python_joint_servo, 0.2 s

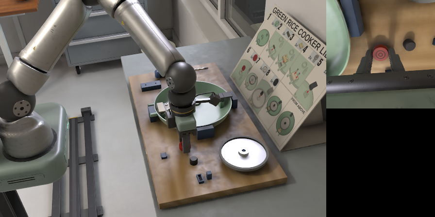R joints -31 47 -66 111 51 59 -60, 493 -143 46, 0 0 -100, 1 -100 0, 32. Torso joints 486. Camera 349 -932 778, 9 79 -60, 98 -17 -7
arm.servo_j([-0.540, 0.818, -1.158, 1.935, 0.895, 1.025, -1.047])
arm.gripper.move(0.032)
torso.move(0.486)

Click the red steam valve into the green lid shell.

arm.servo_j([-0.571, 0.800, -1.202, 1.918, 0.866, 1.068, -1.020])
arm.gripper.move(0.015)
torso.move(0.487)
